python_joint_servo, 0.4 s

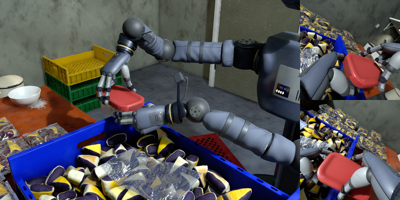R joints 85 57 -56 89 75 -83 32, 612 -332 936, 0 17 -98, 100 -2 -1, 96, tips 16 -10 122, 24 103 125, 6 101 125, -10 42 57, -22 41 52. L joints 65 -6 -61 71 -147 35 -80, 615 -282 895, -1 -95 -31, -100 1 -1, 71, tips 14 -3 124, 24 -89 125, 6 -89 125, -10 -43 56, -22 -42 50. Torso joints 479. Camera 1107 397 1352, -58 -68 -44, -75 66 -1
right.servo_j([1.490, 1.002, -0.985, 1.548, 1.317, -1.452, 0.558])
right.gripper.move(0.096)
right.move_thumb(0.016, -0.010, 0.122)
right.move_index(0.024, 0.103, 0.125)
right.move_middle(0.006, 0.101, 0.125)
right.move_ring(-0.010, 0.042, 0.057)
right.move_little(-0.022, 0.041, 0.052)
left.servo_j([1.142, -0.110, -1.067, 1.239, -2.572, 0.612, -1.392])
left.gripper.move(0.071)
left.move_thumb(0.014, -0.003, 0.124)
left.move_index(0.024, -0.089, 0.125)
left.move_middle(0.006, -0.089, 0.125)
left.move_ring(-0.010, -0.043, 0.056)
left.move_little(-0.022, -0.042, 0.050)
torso.move(0.479)

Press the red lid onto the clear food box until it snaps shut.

right.servo_j([1.489, 1.003, -0.984, 1.551, 1.314, -1.447, 0.560])
right.gripper.move(0.083)
right.move_thumb(0.016, 0.007, 0.126)
right.move_index(0.023, 0.097, 0.127)
right.move_middle(0.006, 0.094, 0.125)
right.move_ring(-0.011, 0.042, 0.057)
right.move_little(-0.022, 0.042, 0.051)
left.servo_j([1.142, -0.110, -1.067, 1.240, -2.569, 0.613, -1.392])
left.gripper.move(0.070)
left.move_thumb(0.014, -0.002, 0.124)
left.move_index(0.024, -0.090, 0.125)
left.move_middle(0.006, -0.090, 0.125)
left.move_little(-0.021, -0.041, 0.051)
